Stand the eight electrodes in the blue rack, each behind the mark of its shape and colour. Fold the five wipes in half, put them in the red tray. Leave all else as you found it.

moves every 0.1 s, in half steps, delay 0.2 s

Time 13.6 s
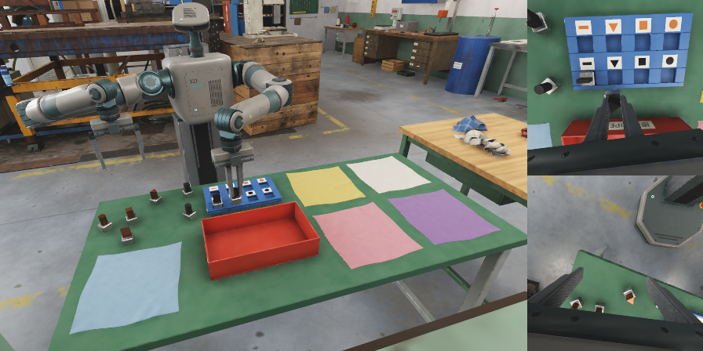C531 R367625490500600500586500551128e288580509 L474641460500600499593500538021e516573536

L495522520
L499514510
hold
hold
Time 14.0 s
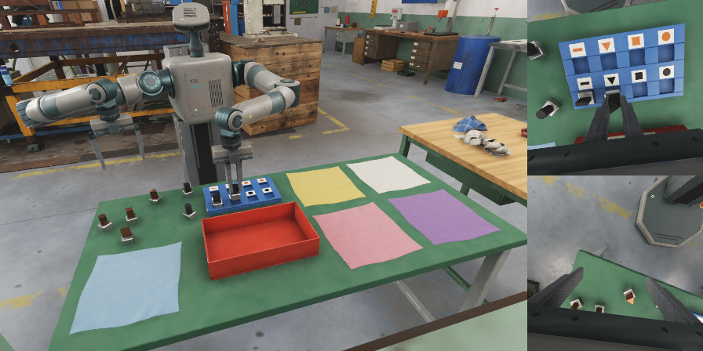C531 R367625490500600500586500551128e288580509 L473644468500600500596500530021e522576538

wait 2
L500500502
L502502502
L502506502500500498500
L502508502
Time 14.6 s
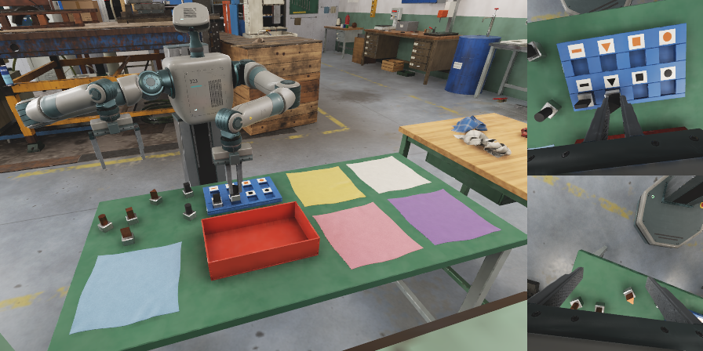C531 R367625490500600500586500551128e288580509 L473645469500600500596500529021e522577538

L500512502
L500512502
L500514502
L500512504
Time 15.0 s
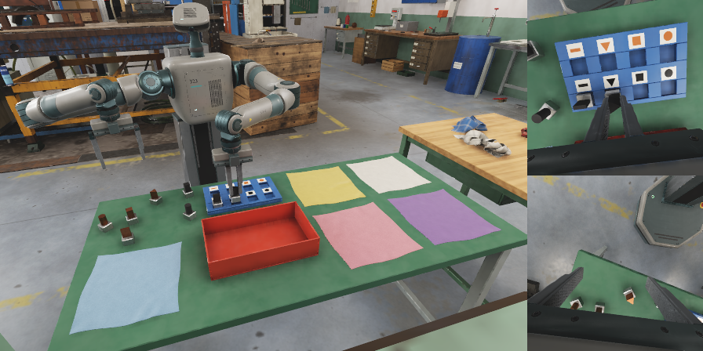C531 R367625490500600500586500551128e288580509 L473647468500600500596500529021e522577538

L500512504
L500512504
L500514502
L500514502e496504500
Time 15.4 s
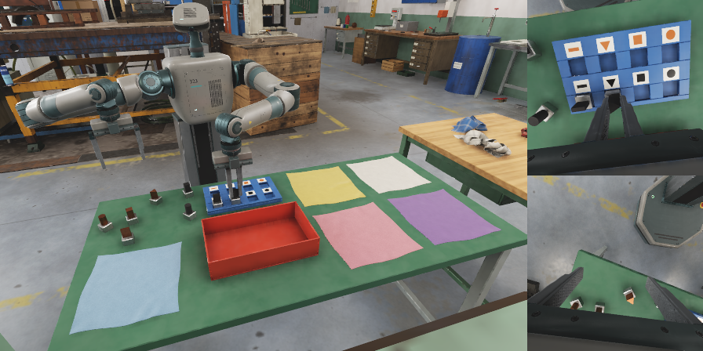C531 R367625490500600500586500551128e288580509 L473649468501600500596499529021e522579538

L500512502
Re502506498 L500498504
hold
hold
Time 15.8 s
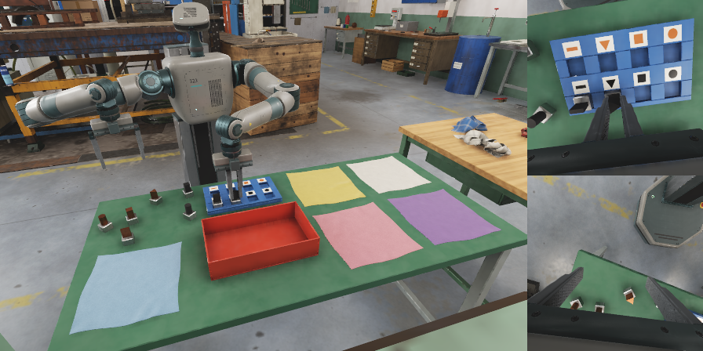C531 R367625490500600500586500551128e288579509 L473651468500600500596500529021e522579538

hold
hold
hold
L500498502500500502523
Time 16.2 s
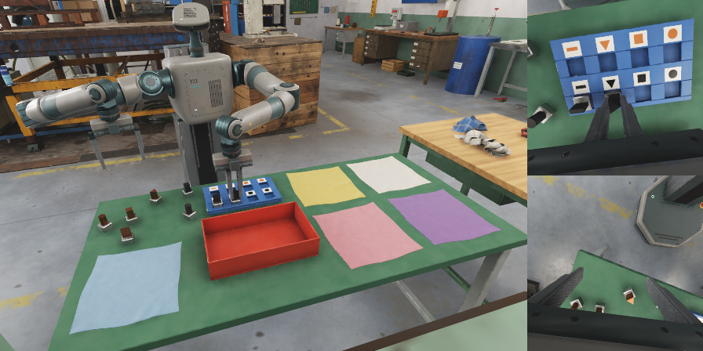C531 R367625490500600500586500551128e288580509 L473651468501600500596499529021e522579538

L500496502
L502484502
L502466502
L502434502
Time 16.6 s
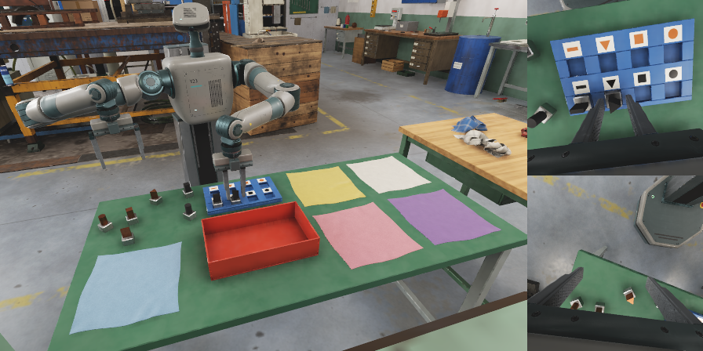C531 R367625490500600500586500551128e288580509 L473651468500600500596500529044e522579538

L502406504500502500500
L513390511500506500500
L527392520500512500503
L550416533500524500500
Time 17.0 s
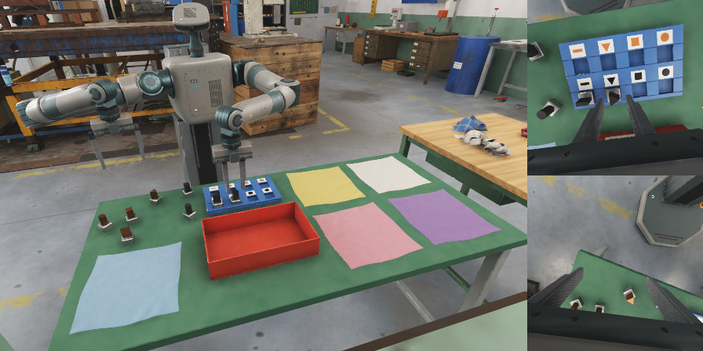C531 R367625490500600500586500551128e288580509 L473641468500600500596500529044e522575538

L569444544500534500500
L585468553500542500500
L594480559500546500503
L596484561500548500500e583496557
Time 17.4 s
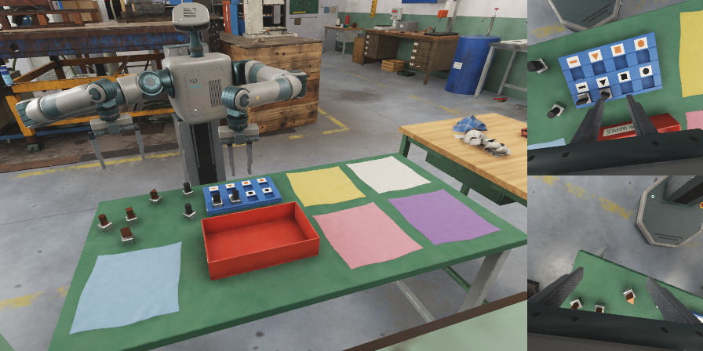C531 R367625490500600500586500551128e288580509 L481628473500600500599500516047e529568542

L596486561500550500500e580494560
L596486561502550500500e574494560
L596486561502548500503e572494564
L598486561502548500500
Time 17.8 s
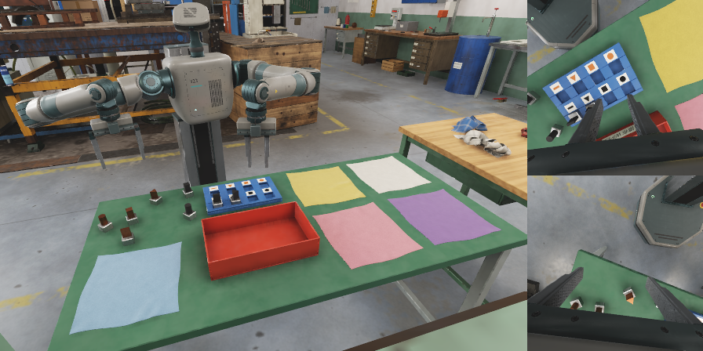C531 R367625490500600500586500551128e288580509 L495626482500600499599500490050e543567551

L598486561500548500500
L598488563500548500500
L596488563500548500503
L596488563500548498500
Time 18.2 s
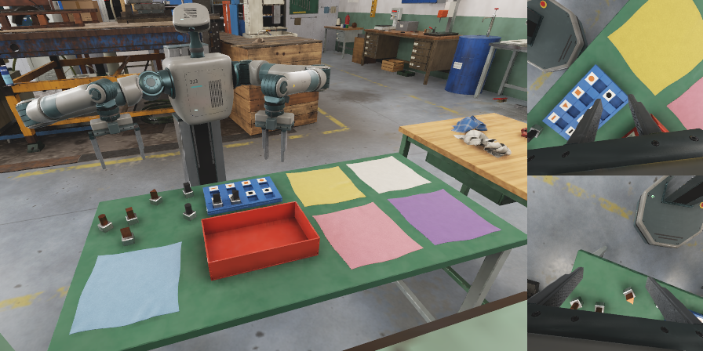C531 R367625490500600500586500551128e288581509 L511624491499600500593500464053e554566562

L596486561500548498500
L596486561500548500500
L598486561502548500504e546498573
L598486561502548500500e545498578
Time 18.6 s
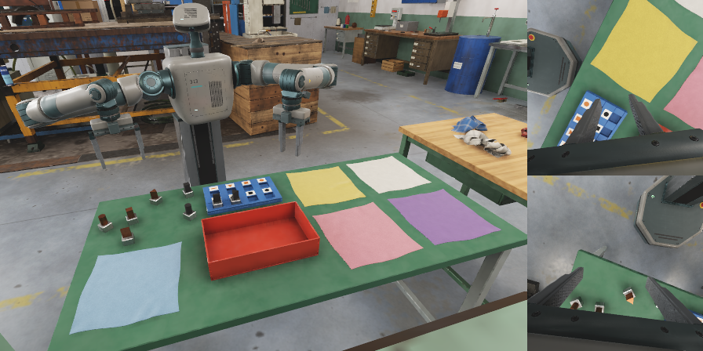C531 R367625490500600500586500551128e288580509 L528622502500600499578500438056e566567577

L598486561500548500500e540494576
L596486561500548500500
L596486561500548500503
L592488559500546498500
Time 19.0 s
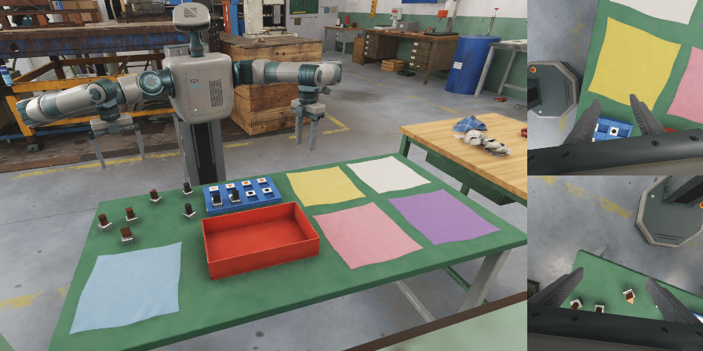C531 R367625490500600500586500551128e287580510 L541620510499600500562500422060e572567587

L585488555500542498500
L573490548500536498500
L560492539500530500500
L544494528500522500500
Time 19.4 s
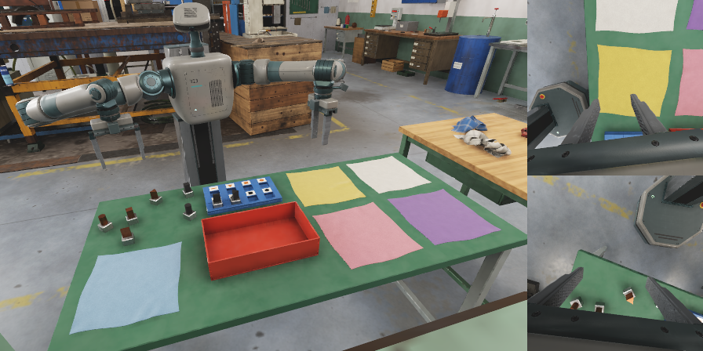C531 R367625490500600500586500551128e287580510 L555618519500600500541500409063e577567599

L529496518500516500500
L515496511
hold
L502498504
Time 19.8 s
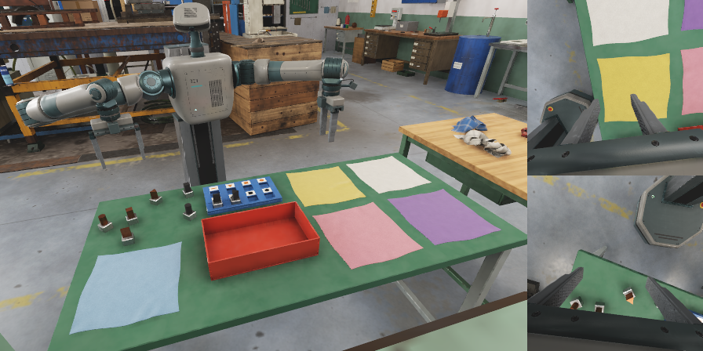C531 R367625490500600500586500551128e288580509 L562618523499600500529500404063e579567605

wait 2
R502500500500504500497
R508500498500508500489e515528483
R518504493500518500500e528548470
R529504488500526500489e542556458
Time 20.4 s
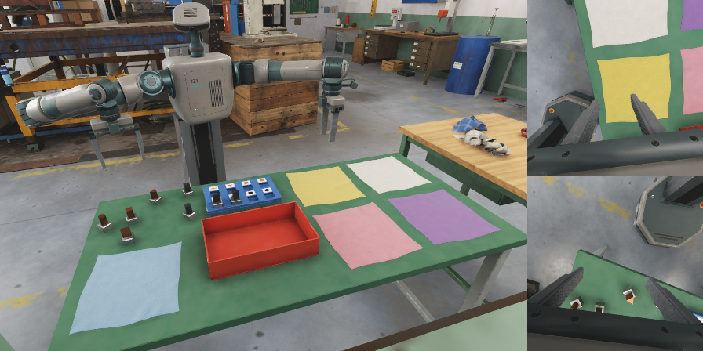C531 R367625490500600500586500551127e288580509 L563618523500600500528500404063e579567605

R539508482500536500500e553556449
R547508477500544500489e561548444
R551510475500548500500e559536447
R553510475498548500488e555526451
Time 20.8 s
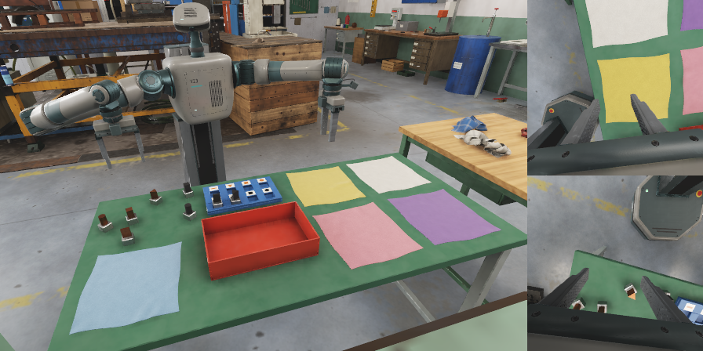C531 R371626488500600500592500540106e293587504 L563618523500600500528500404063e579567605

R551510477498548500500e552518455
R551510477498548500489e552510457
R553510477500548500500e552506457
R553510475500548500489e550502459
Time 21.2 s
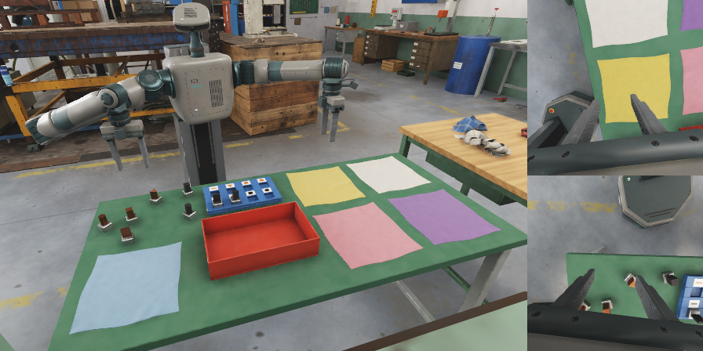C531 R380628483500600500599500511073e303592495 L563618523500600500528500404063e579567605

R553510475500548500500e550496461
R551510475498548500491e544494465
R547514477498546500500e538490470
R541522480498542498497e529492478
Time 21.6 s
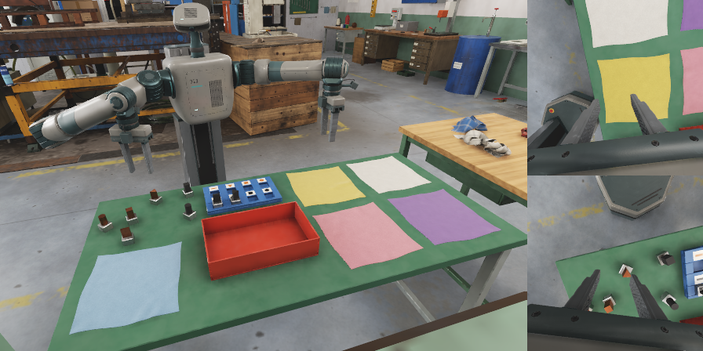C531 R387630479500600500599500488061e309592490 L563618523500600500528500404063e579567606

R529536486500530498500e513494489
R518548493e502494498
R508546498e496496502
R502536502
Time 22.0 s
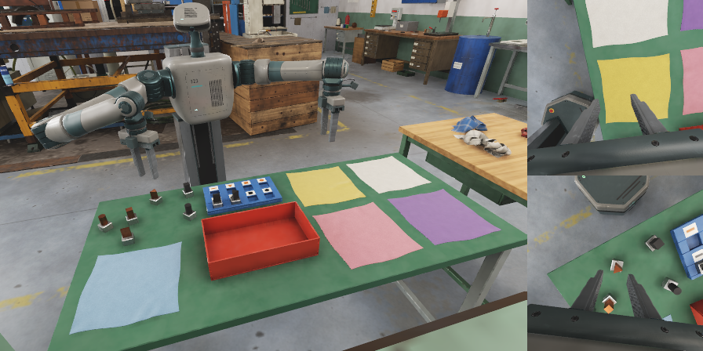C531 R394633476500600500594500465049e314591486 L563618523500600500528500404063e579567606

R500520502
hold
hold
hold
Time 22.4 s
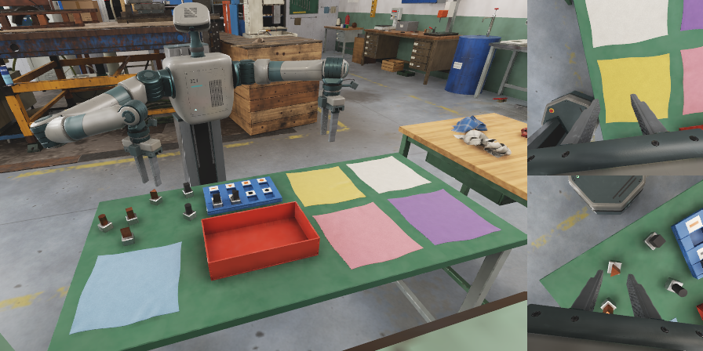C531 R395639475500600500593500463049e313590487 L563618523500600500528500404063e579567606

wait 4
R498496504
hold
hold
R500498502
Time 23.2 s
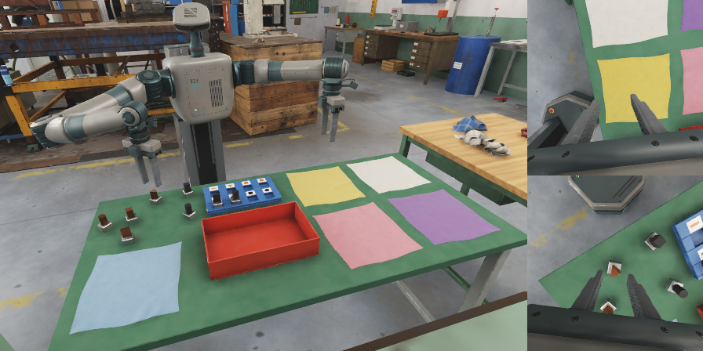C531 R395640475500600500593500463049e313590487 L563618523500600500528500404063e579567606

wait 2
R500504502
R500510502
R500522500
R500534500
R500546500
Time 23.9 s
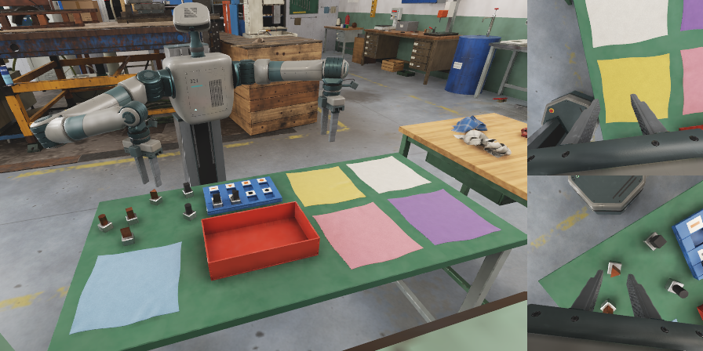C531 R395640476500600500593500463049e313591487 L563618523500600500528500404063e579567606

R502554500
R500552500498500500500
R500546500
R500534500
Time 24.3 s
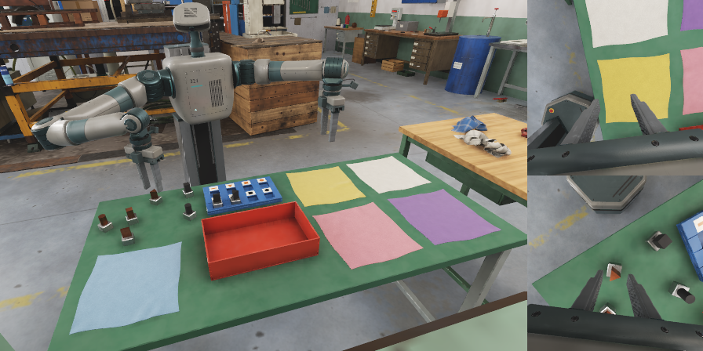C531 R395647475500600500593500463049e312593488 L563618523500600500528500404063e579567606

R500522500
hold
hold
hold
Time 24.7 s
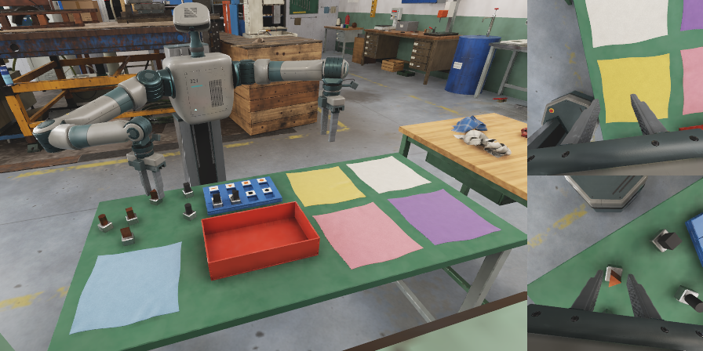C531 R396653475500600500593500463049e312595489 L563618523500600500528500404063e579567606

R500498502500500500460
R500498502500500500460
R500498502500500500462
hold
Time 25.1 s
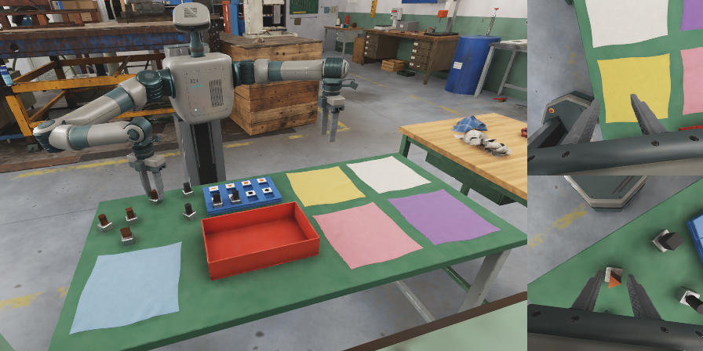C531 R396654475500600500593500463038e312596489 L563618523500600500528500404063e579567606

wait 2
R500488502
R500476502
R500452502
R500428502
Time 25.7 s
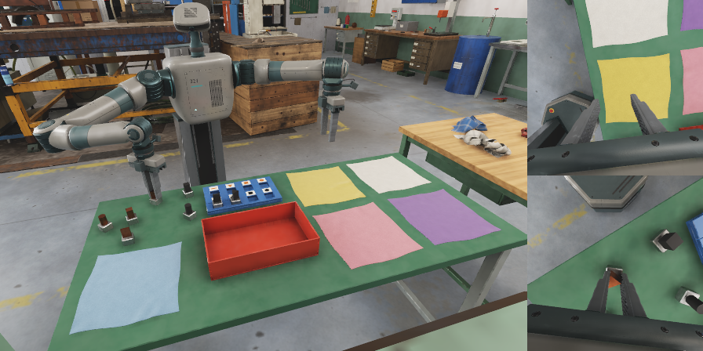C531 R396653475500600500593500463021e312595489 L563618523500600500528500404063e579567606

R506404504
R518396505500504502500
R547414509500514502500e560468455
R575442514500528500500e577464448
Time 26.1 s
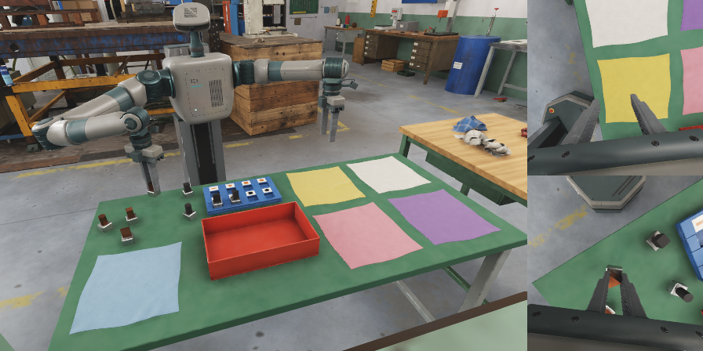C531 R396643475500600500593500463021e313593488 L563618523500600500528500404063e579567606

R599468516500538500500e599462440
R613482518500544500500e607462442 Le498494496
R619492519500544500500e617476445
R621494521500544498500e617474451
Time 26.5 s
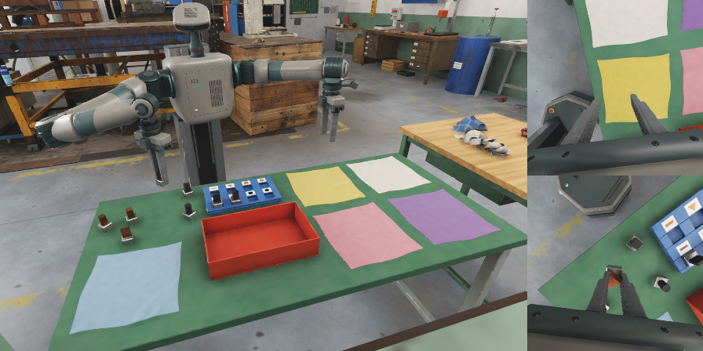C531 R408634477499600500586500450021e323587480 L563618523500600500528500404063e579567606

R623496521500544498500e620470457
R623496521500544498500
R623492519500544500500
R621494521498544500500
